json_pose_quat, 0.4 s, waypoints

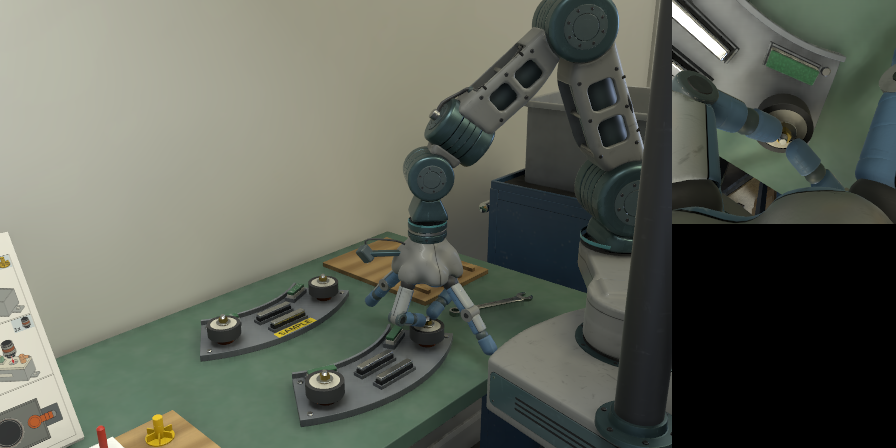R 335 143 38, 1 0 -100, 21 -98 0, 13, tips 0 -16 128, 120 0 141, 0 16 127, -120 0 141. Camera -448 787 582, 80 -49 -34, -53 -85 -4
{"arm": {"position": [0.335, 0.143, 0.038], "rotation": [0.000, -0.995, -0.104, -0.003], "gripper": 0.013, "thumb": [0.000, -0.016, 0.128], "index": [0.120, 0.000, 0.141], "middle": [0.000, 0.016, 0.127], "ring": [-0.120, 0.000, 0.141]}}

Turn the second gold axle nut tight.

{"arm": {"position": [0.336, 0.143, 0.039], "rotation": [0.000, -0.828, -0.560, -0.002], "index": [0.124, 0.000, 0.138], "ring": [-0.124, 0.000, 0.138]}}
